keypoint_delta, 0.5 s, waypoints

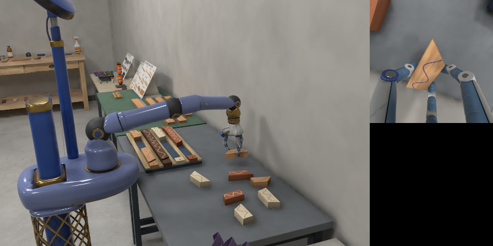R 232 737 1738, 5 100 1, -23 0 97, 50, tips 0 -41 151, 24 15 150, -24 15 150. Base. Camera 807, -1 32 95, 100 3 0

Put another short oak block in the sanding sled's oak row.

R421460532480500509516500483t500505500i499497499m502496499 B500500500
